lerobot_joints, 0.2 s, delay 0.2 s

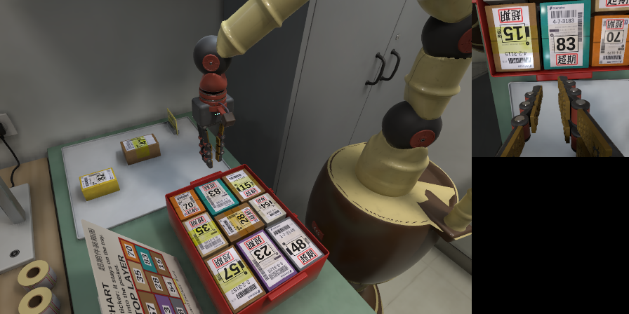R joints 20 3 28 101 1 48 57, 501 -168 177, 0 1 -100, 98 21 1, 23. Torso joints 157. Base. Camera 657 395 672, -28 -71 -65, -94 33 5
{"j1.pos": 20.2, "j2.pos": 2.9, "j3.pos": 27.7, "j4.pos": 101.4, "j5.pos": 0.9, "j6.pos": 47.7, "j7.pos": 57.1, "grip.pos": 17, "t1.pos": 156.7, "forward.pos": 0.0, "left.pos": 0.0, "turn_left.pos": 0.0}

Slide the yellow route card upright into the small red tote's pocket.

{"j1.pos": 30.0, "j2.pos": 10.7, "j3.pos": 25.8, "j4.pos": 92.6, "j5.pos": 0.2, "j6.pos": 50.7, "j7.pos": 48.2, "grip.pos": 17, "t1.pos": 156.7, "forward.pos": 0.1, "left.pos": -0.1, "turn_left.pos": 0.0}
